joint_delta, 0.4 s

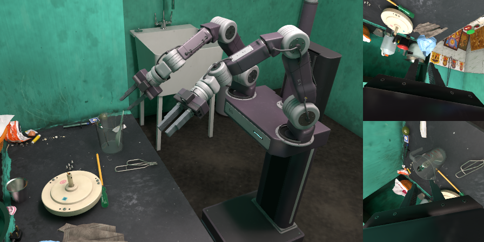R joints -15 31 83 -48 41 3, 626 -166 250, 62 -33 -71, -43 61 -66, 36. L joints -16 13 110 -89 27 106, 596 157 316, 84 23 -48, -27 96 -1, 29. Torso joints 612. Camera 933 951 896, -37 -76 -54, -91 42 3

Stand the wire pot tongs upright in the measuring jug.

R482492549447471396500
